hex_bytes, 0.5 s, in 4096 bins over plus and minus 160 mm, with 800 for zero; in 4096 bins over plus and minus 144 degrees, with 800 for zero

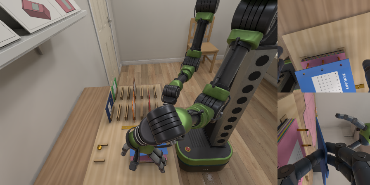R 61 550 397, -36 0 -93, 6 -100 -2, 0, tips 0 -6 144, 12 8 146, -12 8 146. L -22 489 242, 0 100 2, -94 0 35, 126, tips 0 75 145, 12 -74 147, -12 -74 147. Base. Camera 1452, -4 62 79, 100 7 0

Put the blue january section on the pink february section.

8027BC7F58137F27EFFFF800800800800800800800800800800800800800800800000800800800800800800800800800800800800
